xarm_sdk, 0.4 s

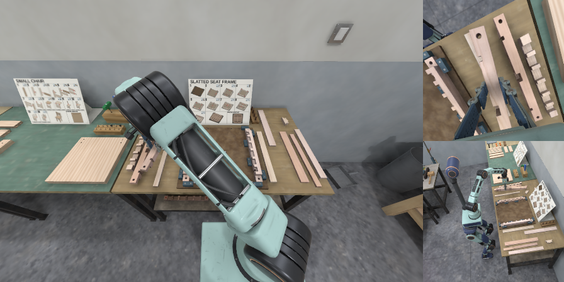R 458 430 111, 0 1 -100, 18 98 1, 31. Base. Head 0 49. Camera -2 135 688, 66 0 -75, 0 -100 0
arm.set_servo_cartesian([457.6, 430.2, 111.4, 179.5, -0.1, 169.7])
arm.set_gripper_position(193)
base.move(0.0, 0.0, 0.0)
head.move(0.0, 48.8)

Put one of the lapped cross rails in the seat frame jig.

arm.set_servo_cartesian([503.3, 370.0, 114.4, 179.8, 0.2, 153.3])
arm.set_gripper_position(139)
base.move(-0.1, 0.2, 0.0)
head.move(-0.1, 48.6)
